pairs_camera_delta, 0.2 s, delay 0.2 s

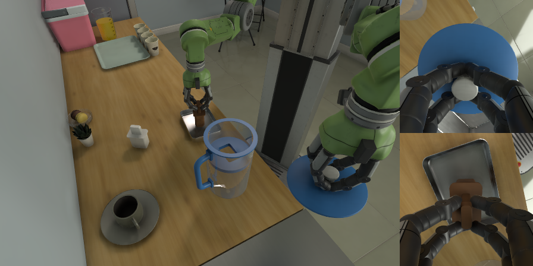R -5 -107 870, 5 70 72, 100 -9 2, 8, tips 19 -12 146, 18 12 146, -18 12 146, -18 -12 146. L 236 80 432, 4 70 71, 98 12 -17, 0, tips 19 3 146, 18 -6 146, -18 -5 147, -18 5 146. Base. Camera 657, -5 -70 -71

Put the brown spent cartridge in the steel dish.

R: position x=+0 y=+9 z=+8 rotation rx=-0.4 ry=+0.0 rz=+0.1 grip=-8 thumb thumb_x=+0 thumb_y=+19 thumb_z=-10 index index_x=+0 index_y=-28 index_z=-15 middle middle_x=+0 middle_y=-27 middle_z=-15 ring ring_x=+0 ring_y=+27 ring_z=-15 | L: position x=+0 y=+0 z=+0 rotation rx=+0.1 ry=+0.0 rz=+0.0 thumb thumb_x=-1 thumb_y=-21 thumb_z=-13 index index_x=+0 index_y=+31 index_z=-20 middle middle_x=+0 middle_y=+32 middle_z=-21 ring ring_x=+0 ring_y=-31 ring_z=-20 | base forward=+0 left=+0 turn_left=+0.0
